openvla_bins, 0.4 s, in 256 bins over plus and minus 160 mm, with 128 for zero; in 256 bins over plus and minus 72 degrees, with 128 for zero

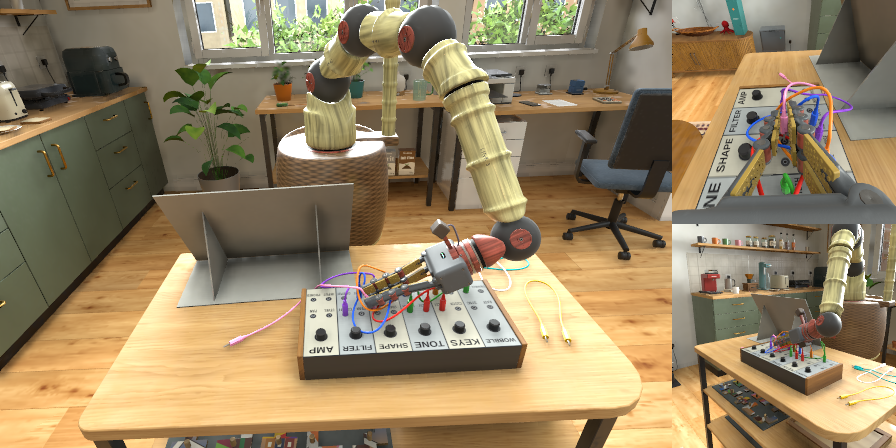R 73 140 734, -89 41 20, -3 -48 88, 10. Base. Camera 576, -4 -88 -48

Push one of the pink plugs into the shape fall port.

131 128 127 128 136 115 13 128 128 128
